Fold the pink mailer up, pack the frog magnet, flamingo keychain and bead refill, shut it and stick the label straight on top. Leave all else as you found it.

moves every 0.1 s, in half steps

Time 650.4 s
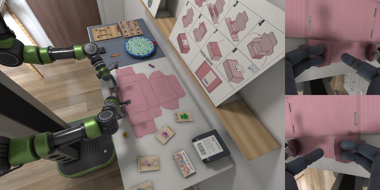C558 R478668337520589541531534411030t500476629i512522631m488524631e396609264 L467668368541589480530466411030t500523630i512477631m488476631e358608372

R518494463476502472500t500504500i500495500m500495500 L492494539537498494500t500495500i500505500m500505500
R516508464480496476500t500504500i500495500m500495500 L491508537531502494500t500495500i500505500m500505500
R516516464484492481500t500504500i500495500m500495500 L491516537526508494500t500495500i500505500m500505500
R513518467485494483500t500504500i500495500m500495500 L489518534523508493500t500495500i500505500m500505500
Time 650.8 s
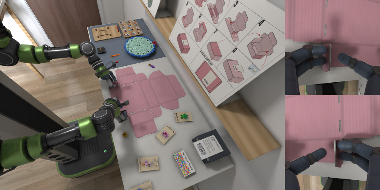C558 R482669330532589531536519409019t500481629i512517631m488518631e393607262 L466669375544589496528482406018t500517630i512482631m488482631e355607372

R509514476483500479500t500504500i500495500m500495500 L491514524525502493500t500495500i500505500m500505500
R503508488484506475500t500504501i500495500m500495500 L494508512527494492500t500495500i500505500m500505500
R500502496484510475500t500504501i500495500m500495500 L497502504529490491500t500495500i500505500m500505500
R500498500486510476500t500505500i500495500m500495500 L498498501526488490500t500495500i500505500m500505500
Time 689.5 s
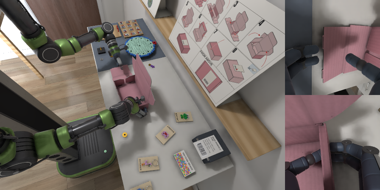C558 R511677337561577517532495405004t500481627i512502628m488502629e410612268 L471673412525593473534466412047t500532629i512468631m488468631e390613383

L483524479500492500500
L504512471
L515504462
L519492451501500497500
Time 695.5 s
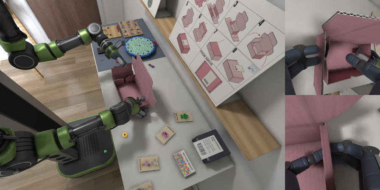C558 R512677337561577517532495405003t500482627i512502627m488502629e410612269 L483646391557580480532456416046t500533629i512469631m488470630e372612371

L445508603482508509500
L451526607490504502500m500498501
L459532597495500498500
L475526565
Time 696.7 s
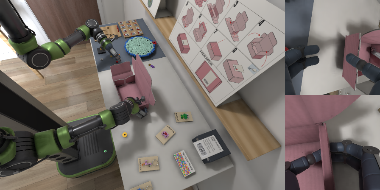C558 R512677337561577517532495405004t500481628i512502627m488502629e410612269 L471658414559577476534449421047t500533629i512469631m488469631e382613372

L517552465506492490500
L526526452505496491500
L532496441503496492500
L532478432503496492500
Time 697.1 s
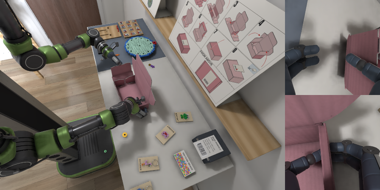C558 R512677337561577517532495405004t500481628i512502627m488502629e410612269 L475664406563575480534450421047t500533629i512469631m488469631e377612369

L535472428504492489500
L537478427506492488500
L536490432507492486500
L536498436507492486500
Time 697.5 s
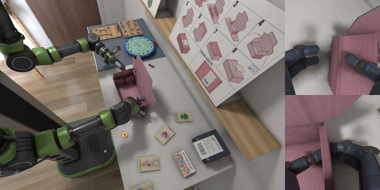C558 R512677337561577517532495405004t500481628i512502627m488502629e410612269 L482660394569571485535450420047t500533629i512469631m488469631e369611367

L534508442511492486500
L533516447517492490500
L528524456527494496500
L523530465534494502500
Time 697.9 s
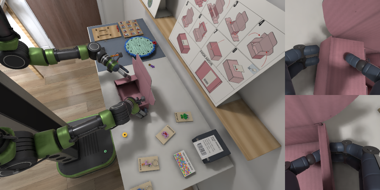C558 R512677337561577517532495405004t500481628i512502627m488502629e410612269 L487662385573568495536456418046t500532629i512469631m488469631e363610371

L520530477539496504500
L516532486540496505500
L514532496540498510500
L511532504539500513500t500500501
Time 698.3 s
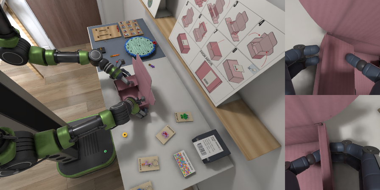C558 R512677337561577517532495405004t500481628i512502627m488502629e410612269 L491668383571569513539478411047t500533629i512469631m488469631e363610376

L507534514535500514500t500500501
L501534522533500513500
L500524518
L500512509511500504500
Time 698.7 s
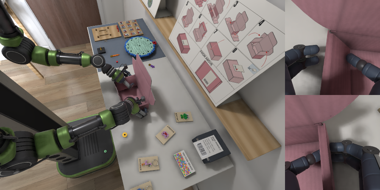C558 R512677337561577517532495405004t500481628i512502627m488502629e410612269 L491673386566570527539498408047t500533630i512469631m488469631e365611379

hold
hold
Lt500499500
L498500501501500502500t500500501i500504500m500504500
L498504501504500509500t500501500i500505500m500505500
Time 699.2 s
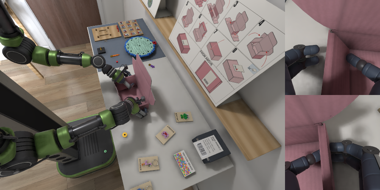C558 R512677337561577517532495405004t500481628i512502627m488502629e410612269 L491674386565570528539500408047t500533630i512470631m488469631e366611379

L500506500507500514500t500501500i500505500m500505500
L500510500509498520500t500500499i500505500m500505500
L500510500509498520500t500499500i500505500m500505500
L498508501509498515500i500505500m500505500
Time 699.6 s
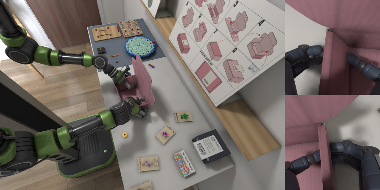C558 R512677337561577517532495405004t500481628i512502627m488502629e410612269 L491675386558575532540508409042t500534630i512476631m488475631e368611380

L498506501505500511500i500505500m500505500
L498504501503500505500i500505500m500505500
L499502503i500505500m500505500
Li500505500m500505500
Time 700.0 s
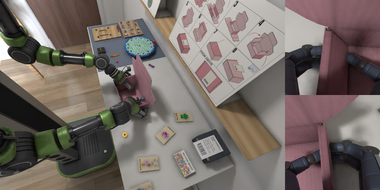C558 R512677337561577517532495405004t500481628i512502627m488502629e410612269 L491676386554577533539512409036t500534630i512481631m488481631e370612380

L497500504496500497500i500505500m500505500
L497500504489500496500i500505500m500505500
L498500505483500492500i500500499m500505500
L496500506478500491500m500505500
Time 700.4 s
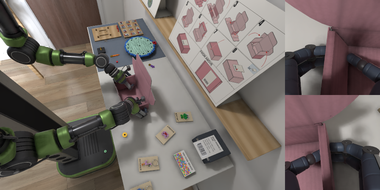C558 R512677337561577517532495405004t500481628i512502627m488502629e410612269 L491676387556578529540506408032t500535630i512485631m488486631e369612379

L496500506474500488500t500494498i500503498m500502498
L496502506472500487500t500485494i500510496m500507495
L496502506472500487500t500478489i500515493m500511492
L496500506477500489500t500480490i500513493m500512493
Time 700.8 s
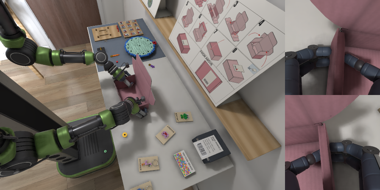C558 R512677337561577517532495405004t500481628i512502627m488502629e410612269 L491677388561577517539489409020t500527628i512491628m488490628e369611377

L497500504481500492500t500482491i500512494m500514493
L497498504m500514494
Li500511495m500514494
Lt500486493i500511495m500514495
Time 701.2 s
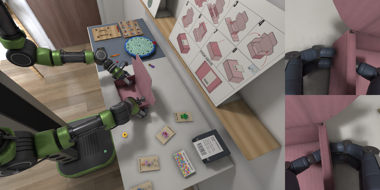C558 R512677336561577517532495405004t500481628i512502627m488502629e410612269 L490677389564576511539480410007t500519625i512497626m488494627e369611375

L499498498499500498500t500489495i500510496m500514495
Lt500488495i500511495
Lt500487494m500514494
Lt500487493i500510493
L503498496500500500500
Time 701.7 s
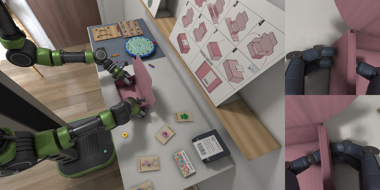C558 R512677336561577517532495405004t500481628i512502627m488502629e410612269 L490677389564576511539480410006t500520627i512498628m488495629e369611375

R504500503 L510498498511504504500
R508500503503500501500 L522498499524508509500
R512500503503498501500 L529496500534510511500i500511491
R512500503 L531496501536510512500
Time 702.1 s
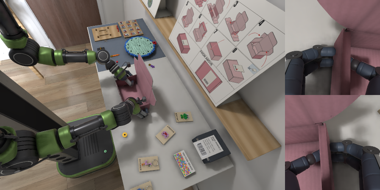C558 R513677336561577518533496406004t500482628i512503627m488502629e411612270 L493677389561577519536495407005t500519626i512497628m488496629e371612377

R508500503500498496500 L523498498529508506500
R502502504496498491500 L514500496522504501500
R498506505491498485500 L504504494520502495500t500490495i500513490
R496508506488498479500 L501506493523502493500
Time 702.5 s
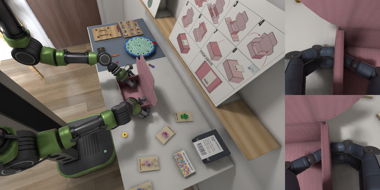C558 R514677336565574516533491406004t500482628i512503628m488502629e412612270 L496677390561574529534508406004t500518626i512496629m488497629e373612379

R496512506490498478500t500513493i500485487m500488492 L500510491522504490500
R496516506494498478500t500515489i500488493 L502514490517504490500i500515488
R494520507498498481500 L500518491512504488500t500488492i500512492m500510493
R496524506500500480500 L500522491511502486500
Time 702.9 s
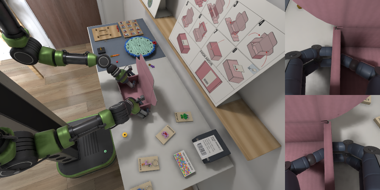C558 R514676337569571515534487407004t500482627i512505629m488502629e411612269 L496676390563571532532513406004t500517626i512495629m488497629e373612379

R495524504500500482500
hold
hold
hold
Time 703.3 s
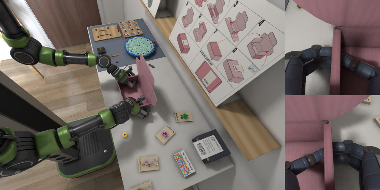C558 R514677337569571514534486407004t500482627i512504629m488502628e412612269 L496677390563571532532514406004t500517626i512495629m488497628e373612379

R494522507t500512493i500490495m500491495 L500522491t500491495i500510494m500508495
R494522507503500479500t500504498i500496499m500497499 L502522490510502484500t500497498i500504498m500503498
R494524510t500499500i500501500m500501500 L501524488511502481500t500501500i500499500m500499500
R494526510504500476500t500498500i500502500m500502500 L501526488512500479500t500502500i500498500m500498500
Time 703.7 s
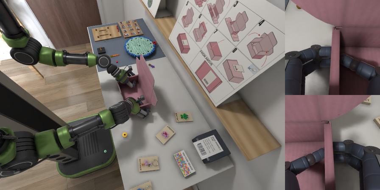C558 R514676337569571515534486407007t500481628i512506629m488503629e411612269 L496676390564570532532514406007t500518626i512493630m488496629e373612379

R494530510t500497500i500503500m500503500 L501528488512500479500t500503500i500497500m500497500
R493530508504500476500t500496500i500503500m500503500 L499530489512500479500t500504500i500497499m500497499
R494532507t500487503i500516500m500519501 Lt500513505i500484499m500481500
Rt500484509i500525500m500527500 Lt500515510i500478500m500475501
